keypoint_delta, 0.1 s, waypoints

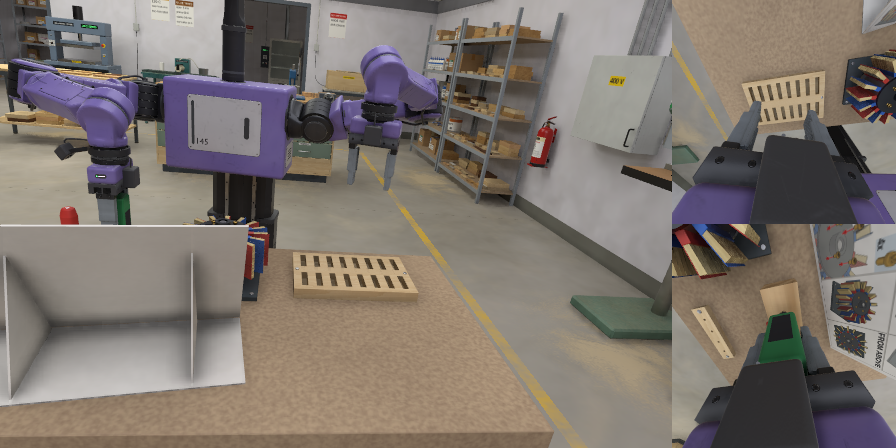R -398 345 792, 0 100 0, 9 0 -100, 46. L 91 224 852, 0 100 0, -97 0 23, 63. Base. Camera 515, 4 36 93, 99 -10 0

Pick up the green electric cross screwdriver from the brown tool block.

R510420500501500490499500510 L499499501501500499501500499 B500500499
